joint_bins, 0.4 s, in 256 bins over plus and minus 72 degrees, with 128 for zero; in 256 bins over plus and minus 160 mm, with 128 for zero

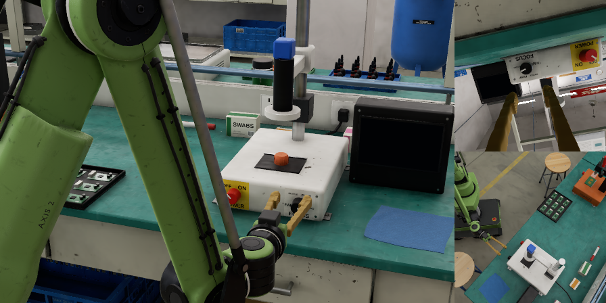R joints 74 34 164 90 29 90, 358 -669 883, 70 -71 -1, 71 70 0, 46. Torso joints 87. Camera -592 -72 1438, 84 -40 -37, -44 -90 0

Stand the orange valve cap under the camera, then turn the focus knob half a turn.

130 118 124 128 130 128 123 128
